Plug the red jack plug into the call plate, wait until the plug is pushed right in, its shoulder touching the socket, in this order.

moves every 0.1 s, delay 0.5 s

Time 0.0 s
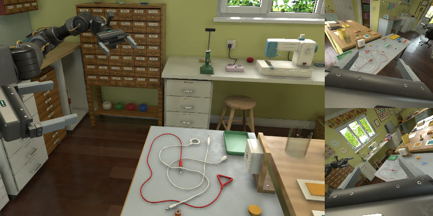C527 R445561381573508567562534429110e391579275 L460565511554529421416511447110e359567565

hold
L502503498501501500500
L505507494502502501492
L513516487504503502500
L520526480506505503485
L526534475508507503500
L529538472509509504493
L530539471509509504500
L531540470509509504493
L531540470510508504500
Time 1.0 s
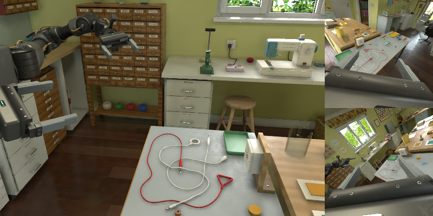C527 R445561381573508567562534429110e391579275 L464571506549534420413512452095e366565566

L531540470510508504493
L530540471510508503500
L530540471509509503493
L530540471510509504500
L531539471510509504493
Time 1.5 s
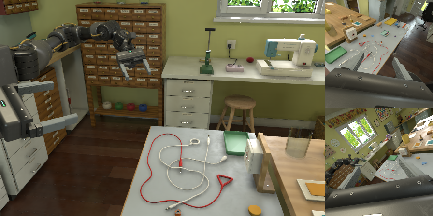C527 R445561381573508567562534429110e391579275 L480591492533550420406511468081e394562565

L531539471510508504500e558512465
L531539471510508504493
L530537473510508503500
L528538473510508503494
L527538475509508503500
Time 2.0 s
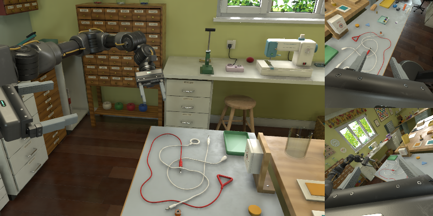C527 R445561381573508567562534429110e391579275 L497613476515566426401508487060e425568554

L524536478508507503497
L519531483507505502500
L513525489505503501500
L507517494503502501500
L503510498
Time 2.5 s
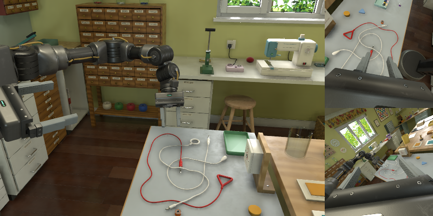C527 R445561381573508567562534429110e391579275 L510631463502576435400503501047e451572532

hold
hold
hold
hold
L500500500
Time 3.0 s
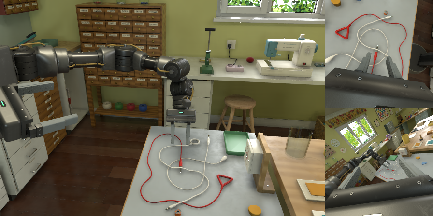C527 R445561381573508567562534429110e391579275 L517642458495581441400500508044e461574517

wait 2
L500500500500500500497
L500505499
L501511497
L501522494500500500495
L502530492500500500491
L502535492
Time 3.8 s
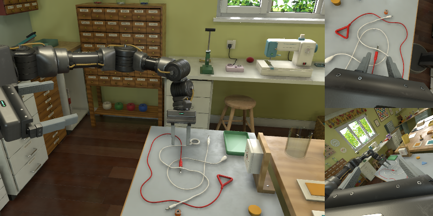C527 R445561381573508567562534429110e391579275 L517643458495581441400500508044e461575517

L502532493
L501524496
L500516499
L500508500
L500504500
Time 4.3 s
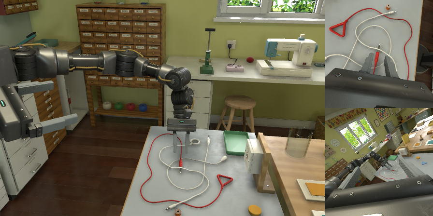C527 R445561381573508567562534429110e391579275 L517654455495581441400500508032e463580513

hold
hold
hold
hold
hold
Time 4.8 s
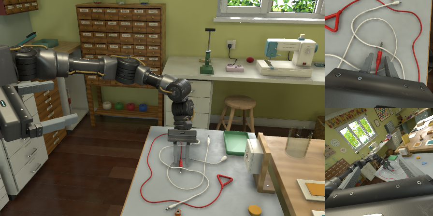C527 R445561381573508567562534429110e391579275 L518662454495581441400500508032e463584510

L499500494500500500495
L498500486
L497501476
L497500470
L497500472
L498500480
L499500495
L500500508
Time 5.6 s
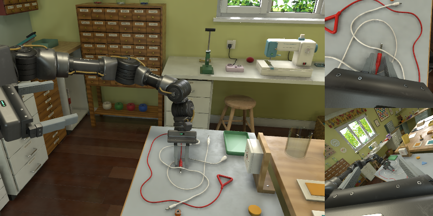C527 R445561381573508567562534429110e391579275 L517662451495581441400500508027e464585508

L502499522
L502500528
L503499527
L502500522
L501499512
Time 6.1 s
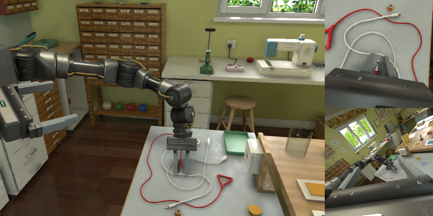C527 R445561381573508567562534429110e391579275 L517662441495581441400500508027e464586506

L500500506
L500499502
L500500501
hold
hold
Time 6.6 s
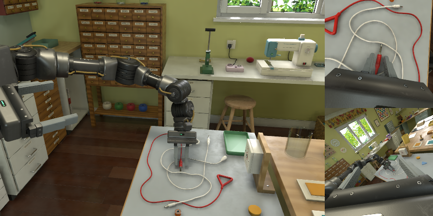C527 R445561381573508567562534429110e391579275 L517662453495581441400500508027e463585510

hold
L500501499
L500503499500500500473
hold
hold
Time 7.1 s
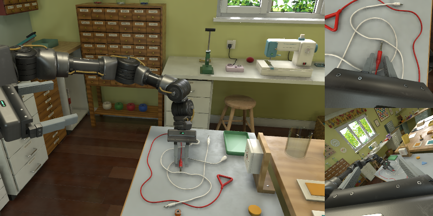C527 R445561381573508567562534429110e391579275 L518662454495581441400500508027e463584510

hold
hold
hold
hold
hold
L500497504
